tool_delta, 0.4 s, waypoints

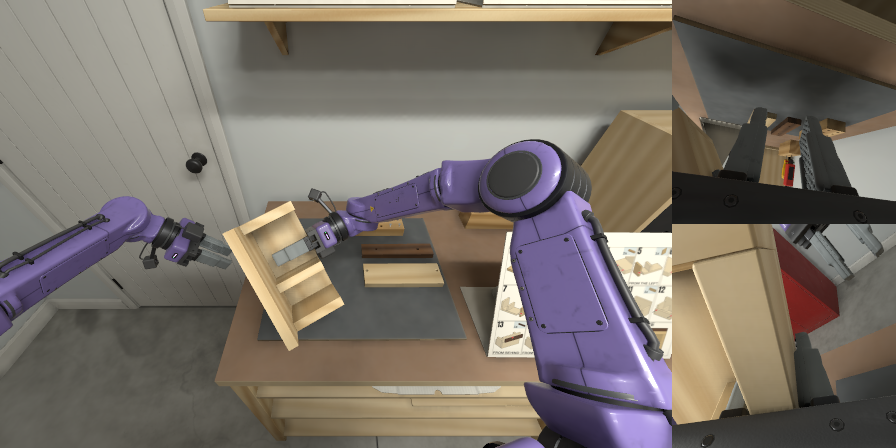R -121 448 375, -88 24 -42, -18 64 75, 22. L -273 510 427, 70 71 13, -18 0 98, 32. Base. Head -15 43. Camera 655, 0 68 73, 100 0 0

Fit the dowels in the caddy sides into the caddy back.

R489507518502542576478 L500499500500500500500 B500500500
